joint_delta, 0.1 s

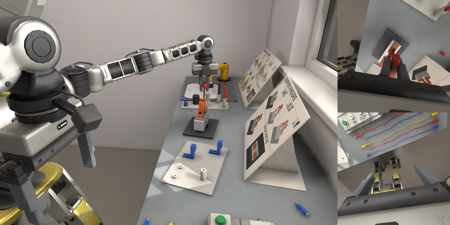R joints 120 47 -84 118 -58 104 -103, 320 -160 328, 0 0 -100, 0 -100 0, 110. L joints 85 71 -65 40 73 -102 77, 395 666 193, 0 0 -100, 94 34 0, 17. Torso joints 356. Base. Camera 564 -375 577, -29 85 -43, 95 30 -4

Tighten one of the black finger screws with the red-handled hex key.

R500499500500500500500500 L498497504495496498227483 B500500500
